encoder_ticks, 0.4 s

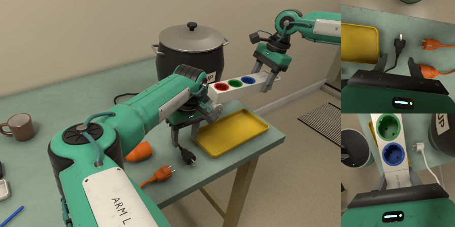R joints 86 63 -91 88 -79 77 -56, 627 -411 169, 5 27 -96, 98 -19 0, 55. L joints 80 -2 -94 64 -98 82 -119, 632 -110 74, 0 1 -100, 9 100 1, 58. Torso joints 691. Camera 172 277 655, 63 -46 -63, -58 -82 1
3030,2770,1018,3048,1154,2921,1407,55,2957,2027,975,2773,935,2985,697,58,691

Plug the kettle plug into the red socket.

3030,2771,1018,3048,1156,2920,1406,45,2945,2027,968,2770,927,2974,703,58,691
